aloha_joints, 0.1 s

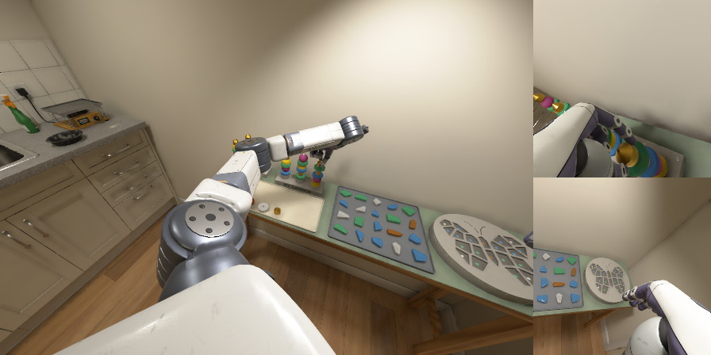R joints 117 15 -78 101 -98 101 -96, 477 30 424, 0 0 -100, 100 0 0, 96, tips 15 -12 123, 21 106 124, 4 106 125, -13 107 122, -28 104 102. L joints 67 56 -58 76 38 -105 97, 591 533 164, 1 -1 -100, -2 -100 1, 6, tips 3 -32 125, 29 -60 126, 7 -45 69, -10 -42 62, -22 -40 56. Torso joints 688. Base. Head 63 40. Camera 89 75 609, 35 68 -64, 89 -46 0
[1.165, 0.975, -1.015, 1.329, 0.656, -1.837, 1.690, 0.06, 0.003, -0.032, 0.125, 0.029, -0.060, 0.126, 0.007, -0.045, 0.069, -0.010, -0.042, 0.062, -0.022, -0.040, 0.056, 2.034, 0.265, -1.358, 1.765, -1.715, 1.764, -1.673, 1.00, 0.015, -0.012, 0.123, 0.021, 0.106, 0.124, 0.004, 0.106, 0.125, -0.013, 0.107, 0.122, -0.028, 0.104, 0.102, 0.688, 0.000, 0.000, 0.000, 1.094, 0.694]

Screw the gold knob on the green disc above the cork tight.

[1.164, 0.977, -1.015, 1.331, 0.656, -1.835, 1.690, 0.06, -0.003, -0.031, 0.124, 0.032, -0.060, 0.126, 0.007, -0.045, 0.068, -0.010, -0.042, 0.062, -0.021, -0.040, 0.057, 2.034, 0.265, -1.358, 1.765, -1.715, 1.764, -1.674, 1.00, 0.015, -0.012, 0.123, 0.021, 0.106, 0.124, 0.004, 0.106, 0.125, -0.013, 0.107, 0.122, -0.028, 0.104, 0.102, 0.687, 0.000, 0.000, 0.000, 1.092, 0.693]
